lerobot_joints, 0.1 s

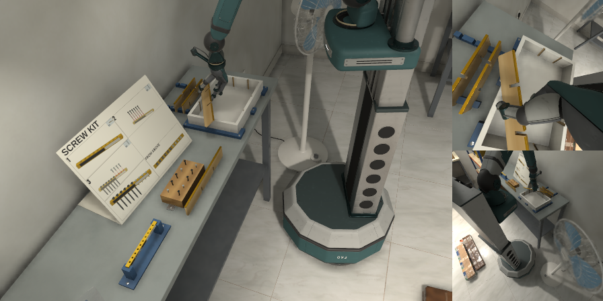R joints -7 54 100 26 137, 572 72 935, 39 46 -80, -52 -61 -60, 5, tips 66 27 114, 21 55 126, 5 40 64. Torso joints 823. Base. Camera 350 1278 1837, 11 -71 -70, -99 -7 -8
{"j1.pos": -6.7, "j2.pos": 54.1, "j3.pos": 100.5, "j4.pos": 25.6, "j5.pos": 137.1, "grip.pos": 5, "thumb_x.pos": 66.4, "thumb_y.pos": 27.1, "thumb_z.pos": 113.7, "index_x.pos": 21.0, "index_y.pos": 54.6, "index_z.pos": 125.8, "middle_x.pos": 5.4, "middle_y.pos": 40.2, "middle_z.pos": 63.8, "t1.pos": 822.7, "forward.pos": 0.0, "left.pos": 0.0, "turn_left.pos": 0.0}

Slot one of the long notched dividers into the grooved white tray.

{"j1.pos": -5.7, "j2.pos": 54.2, "j3.pos": 98.4, "j4.pos": 27.5, "j5.pos": 121.1, "grip.pos": 5, "thumb_x.pos": 66.5, "thumb_y.pos": 27.3, "thumb_z.pos": 113.7, "index_x.pos": 20.9, "index_y.pos": 53.6, "index_z.pos": 125.2, "middle_x.pos": 5.6, "middle_y.pos": 40.7, "middle_z.pos": 63.9, "t1.pos": 822.7, "forward.pos": 0.0, "left.pos": 0.0, "turn_left.pos": 0.0}
